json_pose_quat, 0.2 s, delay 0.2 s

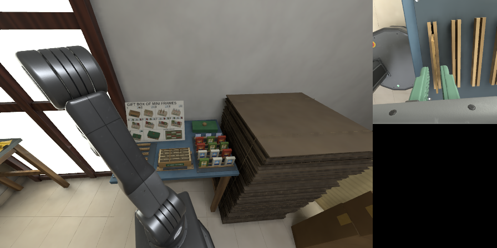R 395 135 897, 0 0 -100, 96 -27 0, 17. Base. Camera -88 -28 1530, 73 -27 -63, -34 -94 0
{"arm": {"position": [0.395, 0.135, 0.897], "rotation": [0.000, 0.798, 0.603, -0.002], "gripper": 0.017}, "base": [0.000, 0.000, 0.000]}

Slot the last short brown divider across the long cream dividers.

{"arm": {"position": [0.395, 0.135, 0.887], "rotation": [-0.001, 0.800, 0.601, 0.000]}}
